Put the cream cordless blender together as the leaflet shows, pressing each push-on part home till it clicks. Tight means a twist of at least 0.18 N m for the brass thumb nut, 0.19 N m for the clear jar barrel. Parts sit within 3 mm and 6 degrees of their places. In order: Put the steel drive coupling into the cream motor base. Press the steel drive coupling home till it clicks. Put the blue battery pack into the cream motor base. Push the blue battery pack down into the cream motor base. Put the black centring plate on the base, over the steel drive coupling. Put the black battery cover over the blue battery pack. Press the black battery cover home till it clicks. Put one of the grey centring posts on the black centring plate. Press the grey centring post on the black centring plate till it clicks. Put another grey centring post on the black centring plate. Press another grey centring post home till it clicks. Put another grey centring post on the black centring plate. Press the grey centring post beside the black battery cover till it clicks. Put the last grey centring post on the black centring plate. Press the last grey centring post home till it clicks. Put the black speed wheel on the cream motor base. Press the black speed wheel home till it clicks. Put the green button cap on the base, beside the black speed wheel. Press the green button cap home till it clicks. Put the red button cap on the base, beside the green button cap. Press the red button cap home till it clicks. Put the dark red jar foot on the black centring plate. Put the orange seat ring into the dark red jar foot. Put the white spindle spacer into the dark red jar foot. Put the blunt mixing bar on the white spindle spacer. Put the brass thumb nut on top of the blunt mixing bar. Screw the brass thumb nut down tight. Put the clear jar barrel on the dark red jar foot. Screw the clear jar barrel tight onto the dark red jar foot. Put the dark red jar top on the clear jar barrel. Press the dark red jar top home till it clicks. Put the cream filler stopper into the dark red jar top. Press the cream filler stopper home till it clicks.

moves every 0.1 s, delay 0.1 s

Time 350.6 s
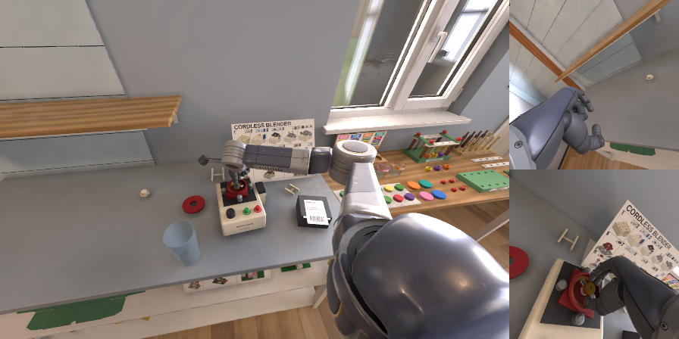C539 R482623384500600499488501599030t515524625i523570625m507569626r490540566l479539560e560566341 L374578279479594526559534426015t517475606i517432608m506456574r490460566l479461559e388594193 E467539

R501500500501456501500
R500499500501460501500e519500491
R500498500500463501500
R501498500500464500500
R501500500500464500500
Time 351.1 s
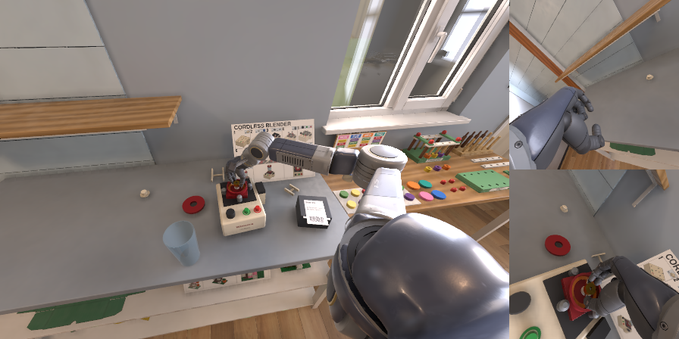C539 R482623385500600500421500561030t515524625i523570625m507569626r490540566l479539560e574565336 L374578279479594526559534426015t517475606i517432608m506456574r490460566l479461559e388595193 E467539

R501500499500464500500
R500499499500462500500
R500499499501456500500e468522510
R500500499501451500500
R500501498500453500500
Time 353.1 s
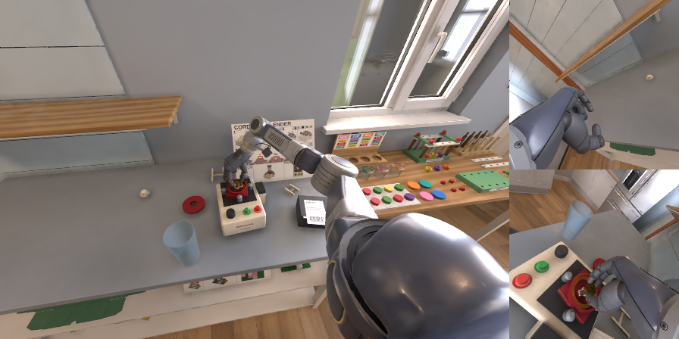C539 R482624385501600500408501461016t513531624i524563625m506562625r490540563l479539557e553577341 L374578279479594526559534426015t517475606i517432608m506456574r490460566l479461559e388595193 E467539

R501499500500529501500t506525491i498488496m500488495
R501499500500529500500t508527489i497487495m499486494r500500497
R501499499500529500500t510527489r500500497l500500498e522497492
R501500499500527501500t512527489m499485493l500500498
R501500499500522500500i497487495r500501498l500500498
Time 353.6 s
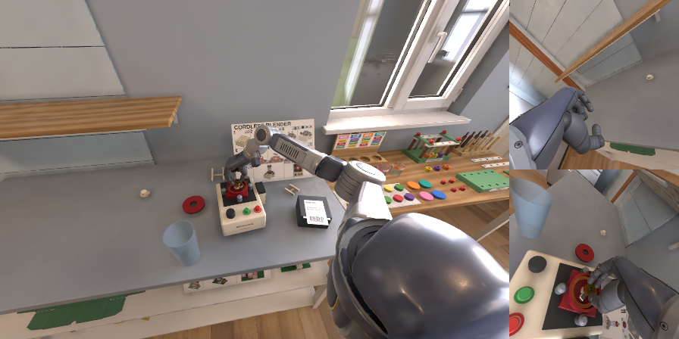C539 R482623385500600501401500515008t510538622i523560624m506560625r490540559l479540553e568578337 L374578279479594526559534426015t517475606i517432608m506456574r490460566l479461559e388595193 E467539

R501503498499513500500t508522491i498489497m500488494l500501498
hold
Rr499501499
hold
Rl500501500
Rt508515494i499495498m500493496r500500501l500500501
R502503498t507500499i500503500m500502499r500500502l500499503
R502502498t506488502i500510502m500509501r500499506l501498507
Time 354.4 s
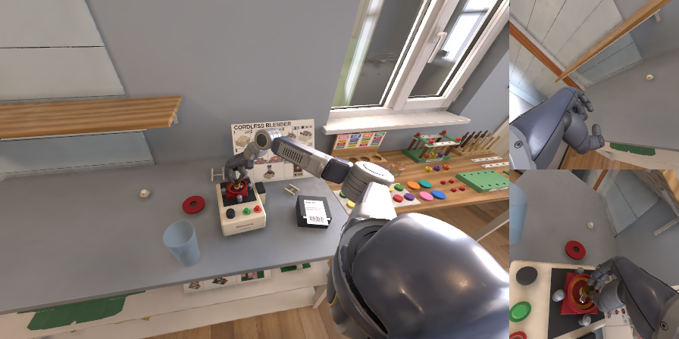C539 R482623386499600501405498531006t509538622i523558624m506559624r490541557l478541551e571578335 L374578279479594526559534426015t517475606i517432608m506456574r490460566l479461559e388595193 E467539

Rt506485503i500511502m500510501l500499504
Rt505483503i500512502
Rr500500502l500500502
R500499499t500498500i500501500r500500502
Rt499502500i500498500r500500502
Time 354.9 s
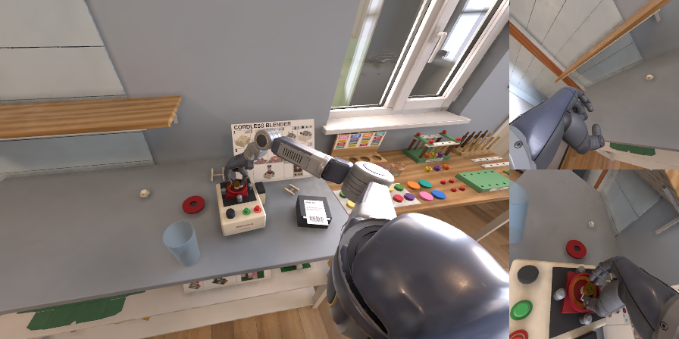C539 R482624385499600500405499530034t516522625i523571626m506570625r490540563l478540557e571578335 L374578279479594526559534426015t517475606i517432608m506456574r490460566l479461559e388595193 E467539

Rr500500502l501500501
Rm500499500
Rt500504500i500496500m500497500l501500501
R501500499t500506500i500494500m500495500
R501501498i500494500m500495500
R501501498t500505500i500494500m500495500
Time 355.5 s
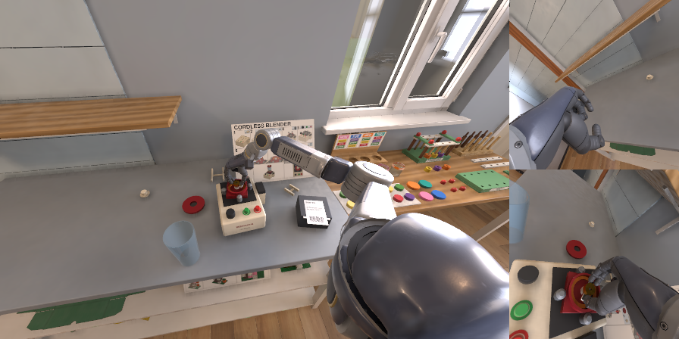C539 R482624385500600500405500530025t515527625i523567626m506567625r490540566l479539559e571578335 L374578279479594526559534426015t517475606i517432608m506456574r490460566l479461559e388595193 E467539

R501501499500501499500t500505500i500499500m500495500
R501500499500504499500t500504499i500496499m500498499
R501500499500508500500t501515495i499490497m500494497r500500498l500500498
R502500499500517500500t503524491i498485495m499489495r500500497
R501500499500525500500t503520493i498487496m499491496l501500497e505489500
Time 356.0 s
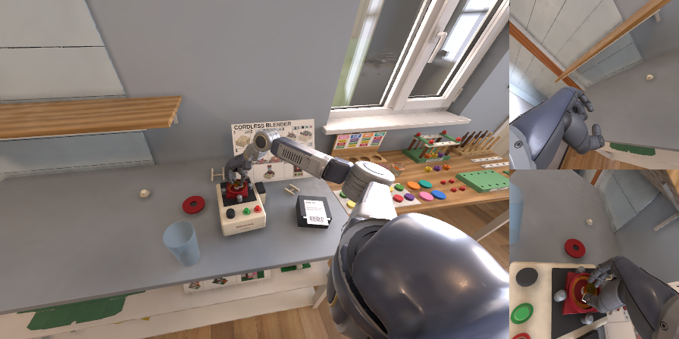C539 R482624385500600500407500536018t515531624i524564626m506563625r490540565l479539559e572577335 L374578279479594526559534426015t517475606i517432608m506456574r490460566l479461559e388595193 E467539

R501499499500528500500r500500497
R501499499500529500500t506520493i497487496m500491496r500500497l501500498
R501500499500530500500t508522492i497486495m500488495l500500498
R501500499500530500500t510525490i497485494m500487494r500500497l500500498
R501499499500526501500t512526489m499486494l500500498e489496506
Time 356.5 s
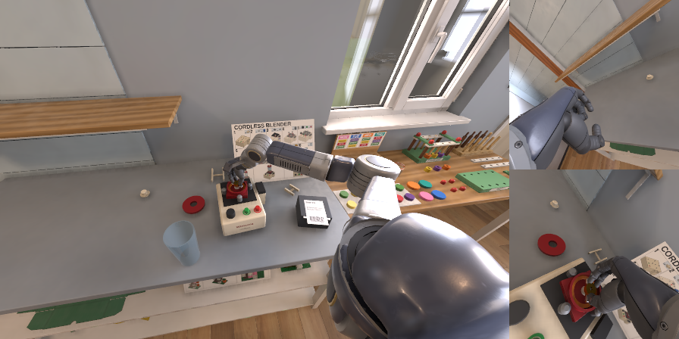C539 R482624385500600500437500578015t509533623i525563626m506564625r490540561l479540555e573572336 L374578279479594526559534426015t517475606i517432608m506456574r490460566l479461559e388595193 E467539

R501499499501522500500i496485494r500501497l500501498
R501500499500514500500t515524491i496484494l500501498
Rt507520492i497488496m500492496r500501498l500501498
hold
hold
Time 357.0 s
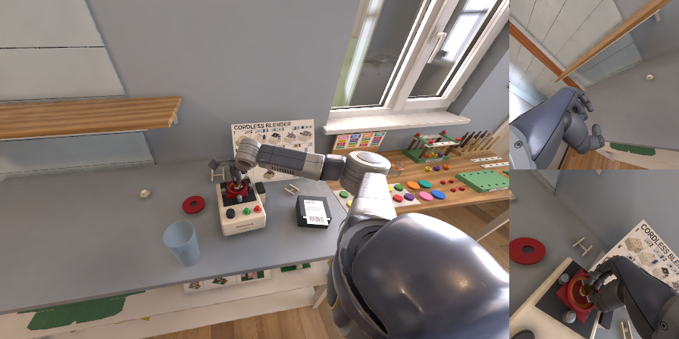C539 R482623385500600501465499594005t511539622i524559624m505559624r490541557l478541552e568571338 L374578279479594526559534426015t517475606i517432608m506456574r490460566l479461559e388595193 E467539

R500503498r500501499l500501499
Rt507513495i498494498m501495498r500501501l500500501
R500502498t505499500i499503500m501503500r499501504l500499503
Rt505487502i500509501m501509501r500499505l501498507
Rt504485502i500511501m501510501r500498508l500499504
Rt503483503i500511502
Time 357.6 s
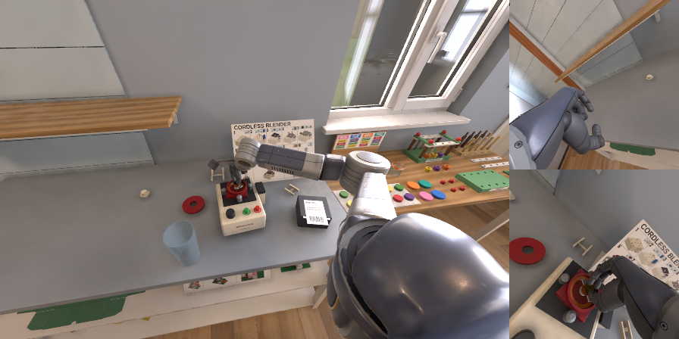C539 R482623385500600501466499594008t513538622i523560624m506562624r490542560l478540555e568571338 L374578279479594526559534426015t517475606i517432608m506456574r490460566l479461559e388595193 E467539

R500501499t502487502i500505501m500503501l500500502
Rt500497500i500501500
Rt500502500i500499500
Rl501500501
Rt500505500i500496500m500496500
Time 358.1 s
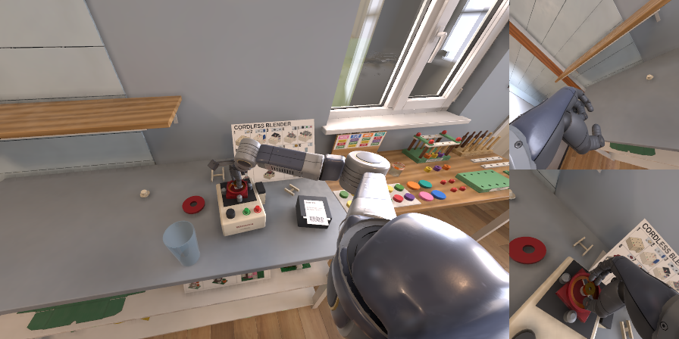C539 R482624385500600500465500594033t515522624i524570625m506570625r490540566l478539559e568571338 L374578279479594526559534426015t517475606i517432608m506456574r490460566l479461559e388595193 E467539

R501501499t500505500i500494500m500495500
R501501498t499505500m500495500
Rt499504500i500495500m500495500
R501500498500502500500t500504500i500499500m500495500
R501500498500505500500t500504500m500494500
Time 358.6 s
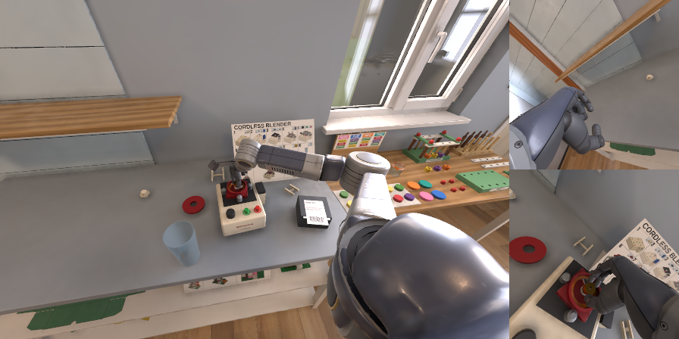C539 R482624385500600500465500594021t515529624i524566626m506564626r490540566l479539559e568572338 L374578279479594526559534426015t517475606i517432608m506456574r490460566l479461559e388595193 E467539

R500500498500508500500t500505500m500499499
R500500498500517500500t501510497i499491498m500494497r500501499
R500500499500525500500t503520493i498486496m500489494r500500497l500500498e479499508
R500500499500528500500t504528488i497482494m499484492
R500500499500529500500t506527488r500500497l501500497
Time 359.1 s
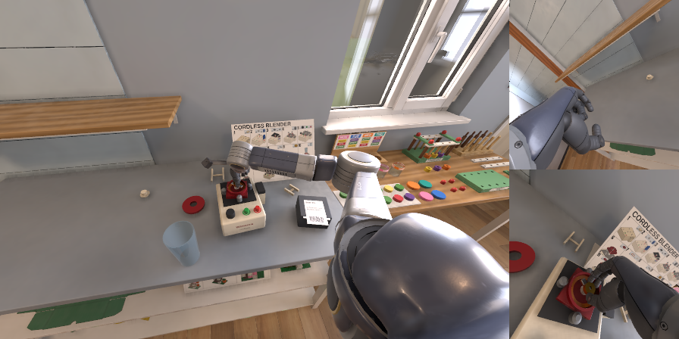C539 R482624385500600500491500600016t513532624i524564626m507563626r490540565l479539559e563572340 L374578279479594526559534426015t517475606i517432608m506456574r490460566l479461559e388595193 E467539

R501500499500529500500t509527489m499484493r500500497e471501507
R501500499500528499500r500500497l501500498
R501500499500525499500t513525490r500500497l500500498
R501500499500521500500
R499502499500512501500t508520491m499490495r500500497l500500498e486499502
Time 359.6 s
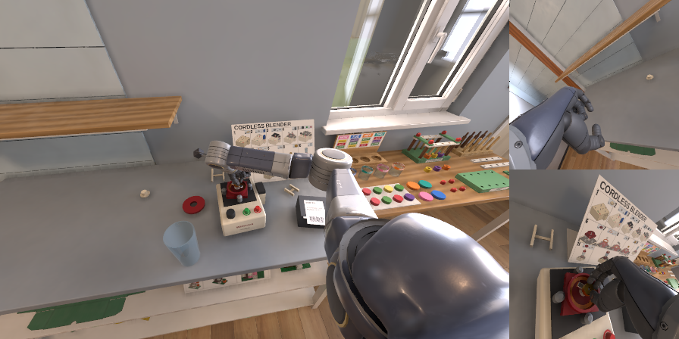C539 R483624385501600500542499591005t509539622i524561625m506558624r491540561l479540555e548573343 L374578279479594526559534426015t517475606i517432608m506456574r490460566l479461559e388595193 E467539

hold
Ri498491497r500501498l500501498
hold
R498503499t508518492m500495497
Rt508510496i499496498m500500499r499500501l500500501
R498502499t506495501i500504501m500509502r499500506
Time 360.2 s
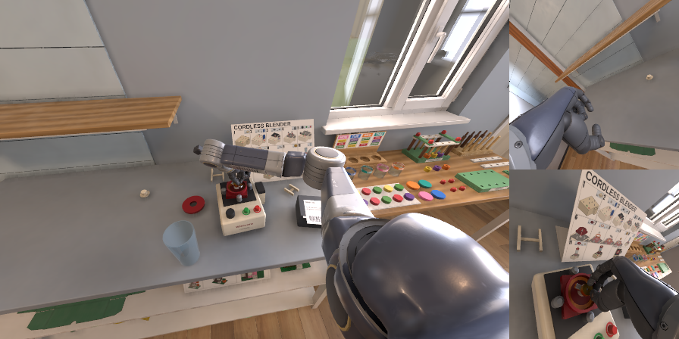C539 R483623385500600501552499585000t509541621i523558624m506553622r491541557l479541552e545572344 L374578279479594526559534426015t517475606i517432608m506456574r490460566l479461559e387595193 E467539

Rt506485503i500511502m501515503r500499505l500499505
Rt506482504i501512502m501515503
Rt506483503i501513502r500500502
R499501500t504486502i500504501r500500502l500500502
Rt501497500i500499500r500500502l500500502
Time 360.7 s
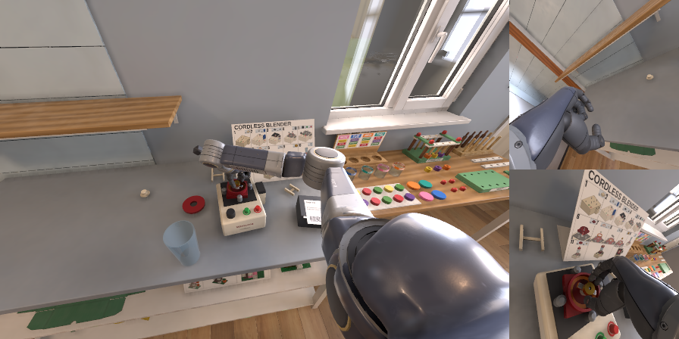C539 R482624384500600500552500585032t516523625i524571626m507569625r490540563l478539557e545572343 L374578279479594526559534426015t517475606i517432608m506456574r490460566l479461559e388595193 E467539

Rt499502500i500498500r500500502
hold
Rt499503500m500499500l501500501
R501500499500498500500
R501499499500486500500
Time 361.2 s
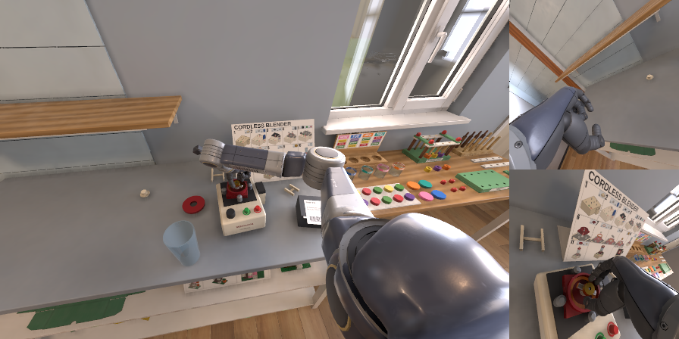C539 R482623384500600500551500586031t516524625i524569626m507569625r490540565l479539559e545572343 L374578279479594526559534426015t517475606i517432608m506456574r490460566l479461559e388595193 E467539

R501499500500471500500
R502499500500458500500e541498492
R502499499500449500500
R501499499500449500500e544498486
R501499499500453501500e533493488
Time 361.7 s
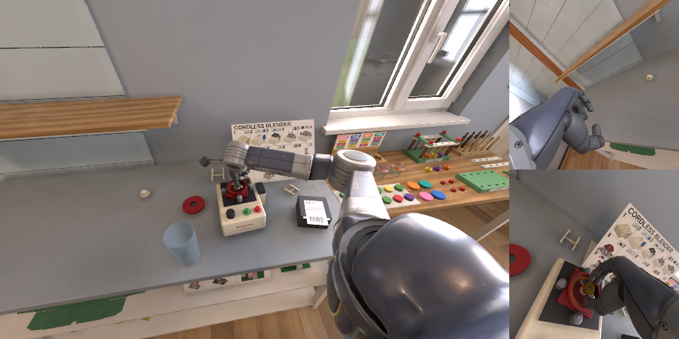C539 R482624384501600500483500599030t515524625i524569626m507569625r490540566l479539559e562572340 L374578279479594526559534426015t517475606i517432608m506456574r490460566l479461559e388595193 E467539

R500499499500456501500
R500499500500460501500e516501492
R501499500500462501500
R501498500500463501500
R501500500500463500500
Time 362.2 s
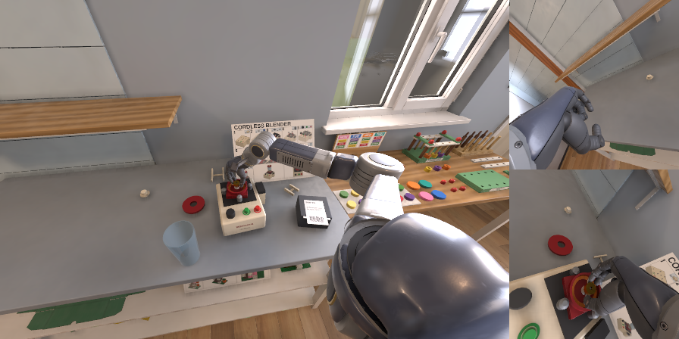C539 R482623384500600500418500557030t515524625i524569626m507569625r490540566l479539559e574571335 L374578279479594526559534426015t517475606i517432608m506456574r490460566l479461559e388595193 E467539

R501500499500462500500
R500500499500459500500e477508509
R500500499501455500500
R500499499501453500500
R500499499500456500500
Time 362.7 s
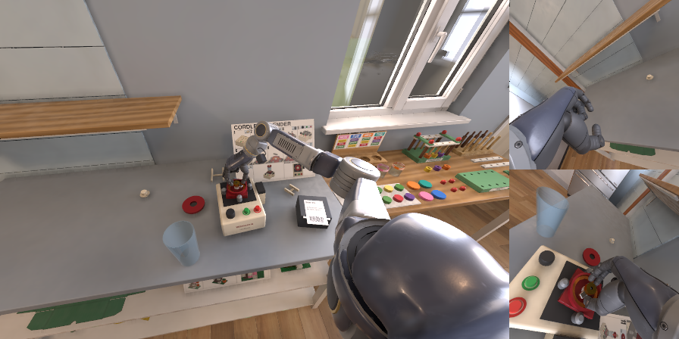C539 R482623385500600500402500482030t515524625i524569626m507569625r490540566l479539559e564577338 L374578279479594526559534426015t517475606i517432608m506456574r490460566l479461559e388595193 E467539

R500499499500464500500
R501499498500480500500e474491506
hold
hold
hold
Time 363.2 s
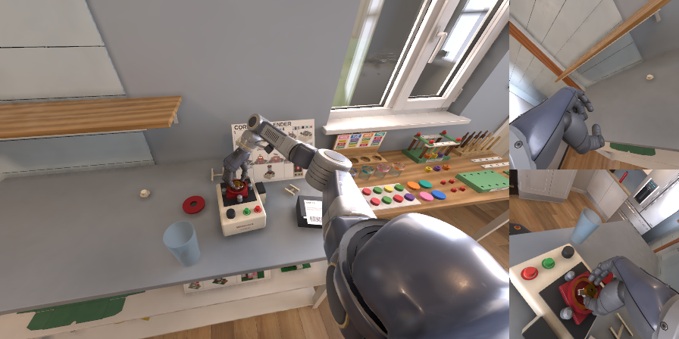C539 R482623384500600500418500443030t515524625i524569626m507569625r490540566l479539559e548573343 L374578279479594526559534426015t517475606i517432608m506456574r490460566l479461559e388595193 E467539

hold
R500500500
R500500500
hold
R501500499
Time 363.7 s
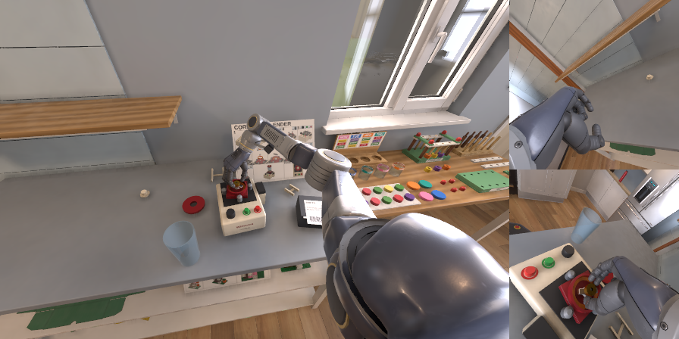C539 R482623385500600500418500443030t515524625i524569626m507569625r490540566l479539559e548573343 L374578279479594526559534426015t517475606i517432608m506456574r490460566l479461559e388595193 E467539

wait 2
R500501500t500502500i500497500m500498500
R499502500t500506500i500493500m500495500
hold
R501500499501502500500t499505500i500493500m500495500
R501500499501505500500i500498500m499500500
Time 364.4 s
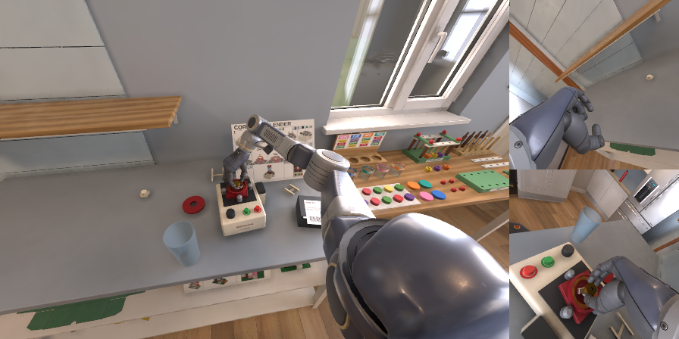C539 R482624385500600500418500443021t516529625i524564626m507565625r490540566l479539559e547574343 L374578279479594526559534426015t517475606i517432608m506456574r490460566l479461559e388595193 E467539

R502500499500509500500t501511497i499493498m499495498r500501499l500500499
R502500500500517500500t502522492i498489495m499490495r500500497l500500497
R501499500500525501500t504529488i497484494m500485494e528505493
R501499499500528501500i497484494m500487494r500500497
R501499500500529500500t506526489r500500497l501501498
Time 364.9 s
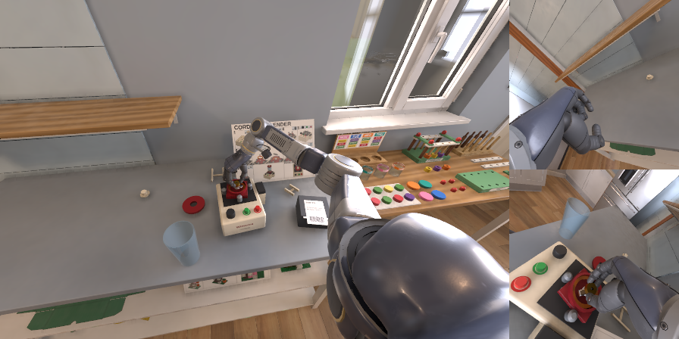C539 R482625385500600500406500466016t513532624i525562625m506564625r490540563l479539557e557576341 L374578279479594526559534426015t517475606i517432608m506456574r490460566l479461559e388595193 E467539

R500499500500530500500t509526490m499486494l501501498
R500499501501529500500t512525490r500500497l500501498e522497492
R501499502501526500500
R501498502500522501500t514526489r500501497l500500498
R501498501500513501500
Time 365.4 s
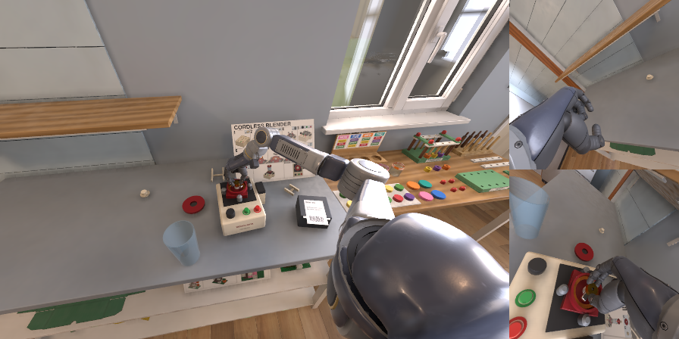C539 R482624385500600500402500518015t508533623i525561625m506564625r490540559l479541554e570576336 L374578279479594526559534426015t517475606i517432608m506456574r490460566l479461559e388595193 E467539

Rt515527489i496485494l500501498
hold
Rt515526489i496483493m500489495r499501499l500501498
Rt512520493i497487496m500492497l500500499
Rt504507498i499495499m500497499r500501500l500499500
Rt500499500i500501500m500501500r501499501l500500501
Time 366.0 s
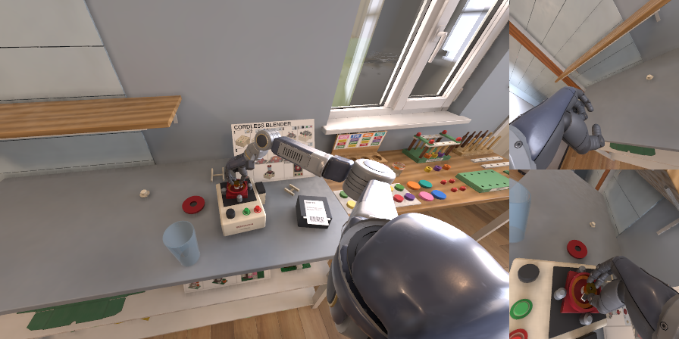C539 R482624385499600500404499529015t510533623i525562626m506562624r490542557l478542551e572576335 L374578279479594526559534426015t517475606i517432608m506456574r490460566l479461559e388595193 E467539

R500498498t500498500i500502500m500502500
Rt501497500i500503500m500503500
Rt501496500i500504500m500504500
R501498499t503493500i499505499m500507500r500499502l501498503
Rt504495500m501505500r499501505l500499503
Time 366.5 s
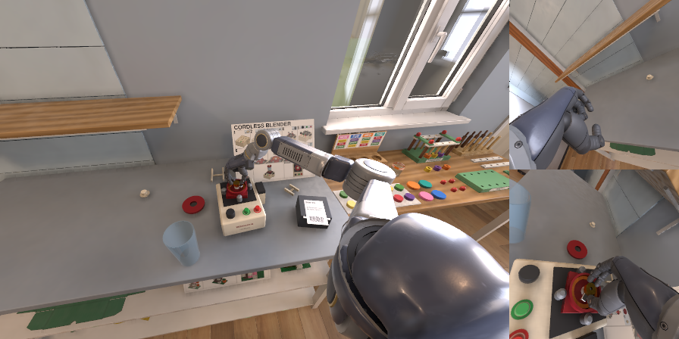C539 R482624385499600500404499529024t510528623i525567626m505567625r491540558l478541552e572576335 L374578279479594526559534426015t517475606i517432608m506456574r490460566l479461559e388595193 E467539

Rt504497501i499502500m501501501r499501505l501497504
Rm501499500r499499504l501498503
R500500499r500499503l501499503
Rt501500500i499499500r500500502
Rr500500502
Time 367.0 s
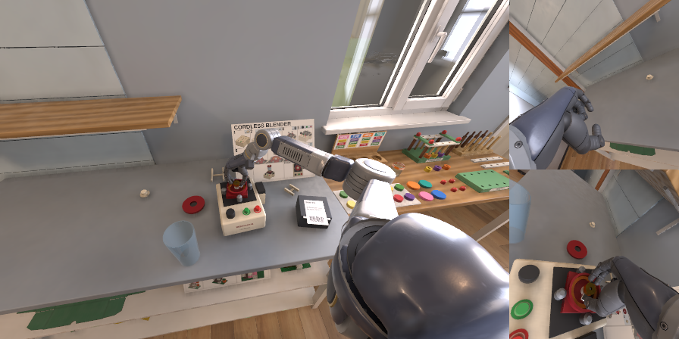C539 R482624385499600500404500529031t514524624i524570626m507569625r490540564l479538558e572575335 L374578279479594526559534426015t517475606i517432608m506456574r490460566l479461559e388595193 E467539

Rl500500501
R501499498r500500501l500500501
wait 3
R501500499
R501501498
R501502498
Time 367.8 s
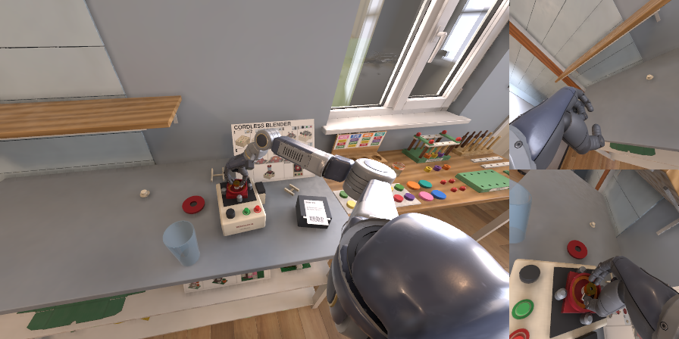C539 R482624385499600500404500529030t515524624i523569626m507569625r490540566l479539559e572576335 L374578279479594526559534426015t517475606i517432608m506456574r490460566l479461559e388595193 E467539

hold
hold
R500500499
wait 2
R500500500t500503500i500495500m500497500
R500500501t500504500m500496500
